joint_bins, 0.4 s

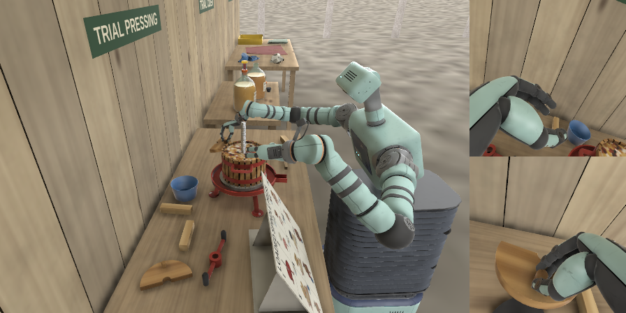R joints 69 62 -28 88 74 -85 97, 717 -300 132, 23 36 -91, 85 -52 1, 9, tips 13 27 104, 19 48 106, 5 49 105. L joints 57 81 3 107 106 -69 101, 602 271 371, 31 -85 -43, -94 -34 0, 30, tips 13 -18 104, 20 -60 105, 5 -61 105. Torso joints 96. Base. Camera 666 1111 816, 0 -87 -48, -100 1 -2

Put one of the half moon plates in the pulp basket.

126 129 129 128 129 130 127 0 128 128 128 128 128 128 128 128 128 130 129 126 130 127 128 131 95 128 128 128 128 128 128 128 128 128 128 138 184 108
